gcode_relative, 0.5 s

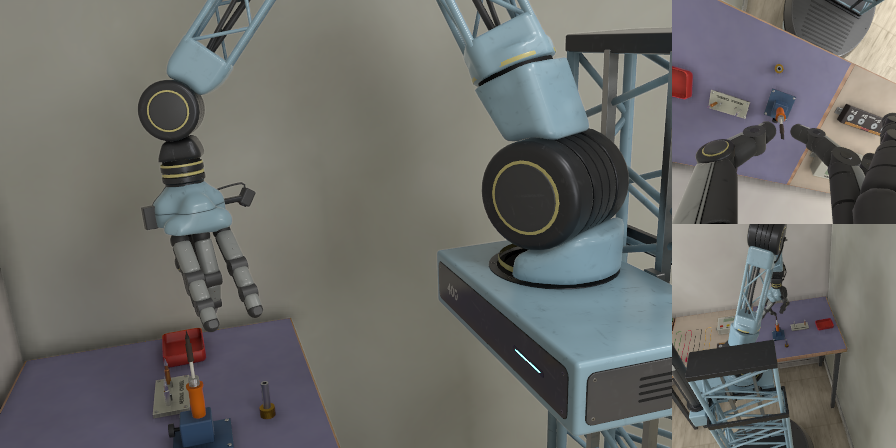R 508 -194 229, -2 6 -100, -30 95 7, 19, tips 0 -23 175, 30 124 158, 0 19 177, -30 121 160. Camera 487 708 591, -19 -94 -29, -97 22 -7

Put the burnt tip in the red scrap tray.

G91 G1 X21.4 Y8.4 Z-50.1 A0.0 B0.0 C0.0 S22.2
M100 (thumb) 0.0 -3.7 1.7
M100 (index) 0.0 3.3 -2.6
M100 (middle) 0.0 6.6 3.2
M100 (ring) 0.0 2.0 -1.2
